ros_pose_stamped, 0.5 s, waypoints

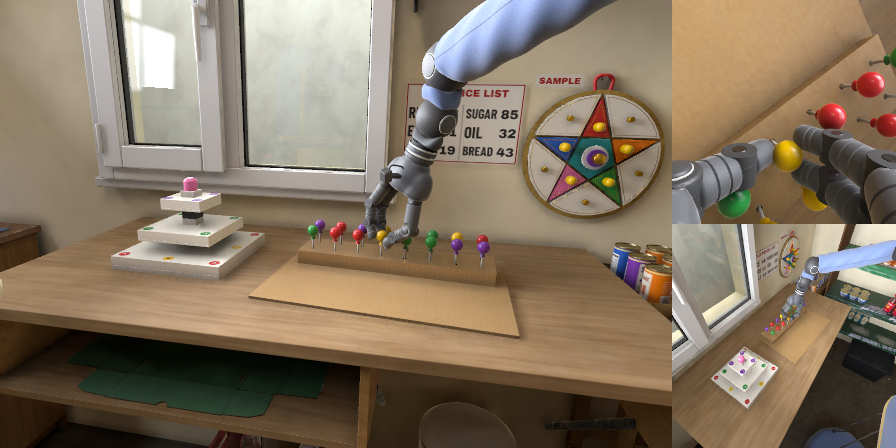R 772 -441 935, 14 34 -93, 65 68 34, 13, tips 0 -19 176, 15 16 178, -15 17 177. Base. Camera -104 -498 1196, 95 17 -26, 19 -98 2
pose: {position: {x: 0.7723, y: -0.4411, z: 0.9353}, orientation: {x: 0.353, y: 0.917, z: 0.186, w: 0.002}}
gripper: {position: 0.0134}
thumb: {thumb_x: 0.0000, thumb_y: -0.0192, thumb_z: 0.1759}
index: {index_x: 0.0152, index_y: 0.0165, index_z: 0.1778}
middle: {middle_x: -0.0152, middle_y: 0.0170, middle_z: 0.1774}
base: {forward: 0.0000, left: 0.0000, turn_left: 0.000}

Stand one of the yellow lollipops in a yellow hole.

pose: {position: {x: 0.7761, y: -0.4264, z: 1.0146}, orientation: {x: 0.353, y: 0.917, z: 0.187, w: 0.002}}
gripper: {position: 0.0000}
thumb: {thumb_x: 0.0000, thumb_y: -0.0111, thumb_z: 0.1728}
index: {index_x: 0.0152, index_y: 0.0103, index_z: 0.1754}
middle: {middle_x: -0.0152, middle_y: 0.0101, middle_z: 0.1755}
base: {forward: 0.0000, left: 0.0004, turn_left: 0.000}
